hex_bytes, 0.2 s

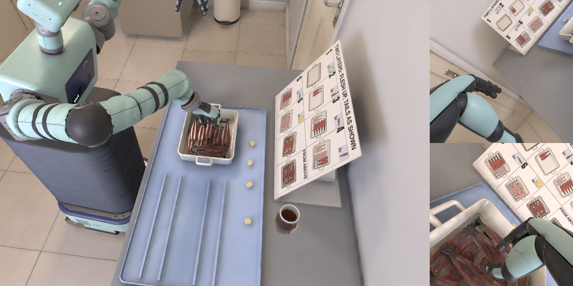R -19 779 636, 0 100 0, 99 0 -13, 12, tips 13 22 104, 13 57 105, 6 36 58. L -87 602 1016, 0 100 0, -98 0 20, 81, tips 13 10 103, 18 -89 104, 3 -90 105. Base. Camera 827, 0 81 59, 100 0 0

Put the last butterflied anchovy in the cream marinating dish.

7FE7FE88B800800800FFF800800800800800800800800800800800800800800800000800800800800800800800800800800800800
